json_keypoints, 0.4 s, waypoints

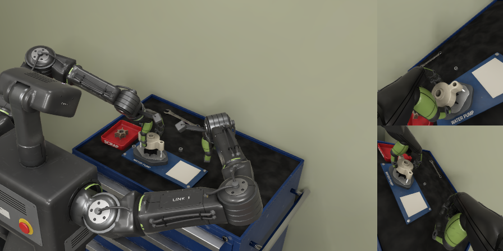R 486 -233 1101, -1 1 -100, 86 51 -1, 7, tips 18 32 107, 18 63 107, 6 43 74, -10 40 66, -21 39 60. L 511 -1 1046, 0 -1 -100, -100 1 0, 54, tips 15 -13 124, 23 -81 125, 7 -81 125, -10 -43 56, -22 -42 51. Base. Camera -595 -804 2111, 69 41 -59, 55 -84 6
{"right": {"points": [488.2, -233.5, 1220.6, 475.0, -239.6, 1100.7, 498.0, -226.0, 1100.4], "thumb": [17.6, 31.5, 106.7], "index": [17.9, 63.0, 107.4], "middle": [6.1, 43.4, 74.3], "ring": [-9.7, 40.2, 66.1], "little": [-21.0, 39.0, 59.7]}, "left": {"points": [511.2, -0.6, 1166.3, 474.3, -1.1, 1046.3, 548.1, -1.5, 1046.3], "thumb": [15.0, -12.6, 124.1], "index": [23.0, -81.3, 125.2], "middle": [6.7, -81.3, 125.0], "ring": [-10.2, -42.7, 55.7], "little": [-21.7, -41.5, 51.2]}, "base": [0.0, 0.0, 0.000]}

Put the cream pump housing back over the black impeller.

{"right": {"points": [488.2, -233.5, 1220.6, 474.8, -239.7, 1100.7, 497.9, -226.0, 1100.4], "thumb": [17.5, 31.5, 106.3], "index": [17.9, 63.2, 107.5], "middle": [5.8, 43.5, 75.0], "ring": [-9.7, 40.1, 65.8], "little": [-21.6, 39.0, 60.1]}, "left": {"points": [511.9, -0.4, 1147.2, 482.2, -0.9, 1027.2, 541.3, -1.1, 1027.2], "thumb": [16.2, -34.9, 120.2], "index": [21.9, -69.7, 123.5], "middle": [6.6, -70.2, 122.9], "ring": [-10.5, -42.2, 55.9], "little": [-21.1, -40.7, 52.1]}, "base": [0.0, -0.1, 0.000]}
